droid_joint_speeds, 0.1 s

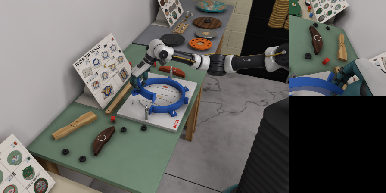R joints 36 54 72 54 -76 -11, 516 -606 170, 1 1 -100, 100 -8 0, 10, tips 15 34 124, 24 58 125, 7 59 125, -10 43 55, -22 42 50. Torso joints 371. Base. Camera 994 397 970, -36 -70 -61, -89 46 -1

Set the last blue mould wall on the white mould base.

[-0.01, 0.00, 0.04, -0.01, -0.01, 0.03, 1.00, 0.000, 0.000, 0.000, 0.000, 0.000, 0.000, 0.000, 0.000, 0.000, 0.000, 0.000, 0.000, 0.000, 0.000, 0.000, 0.000, 0.000, -0.135, 0.00]
